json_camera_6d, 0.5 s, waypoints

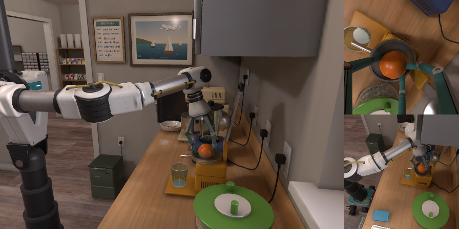R 154 134 908, 30 93 21, 94 -26 -23, 49, tips 0 -58 201, 13 9 200, -15 11 201. Camera 571, 0 -96 -27
{"arm": {"position": [0.154, 0.134, 0.908], "rotation": [0.156, -0.269, 0.950, 0.940, -0.256, -0.227], "gripper": 0.049, "thumb": [0.000, -0.058, 0.201], "index": [0.013, 0.009, 0.200], "middle": [-0.015, 0.011, 0.201]}}

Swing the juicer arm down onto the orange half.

{"arm": {"position": [0.114, 0.092, 0.907], "rotation": [0.227, -0.297, 0.927, 0.856, -0.394, -0.336], "gripper": 0.109, "thumb": [0.000, -0.082, 0.200], "index": [0.048, 0.028, 0.200], "middle": [-0.049, 0.028, 0.200]}}
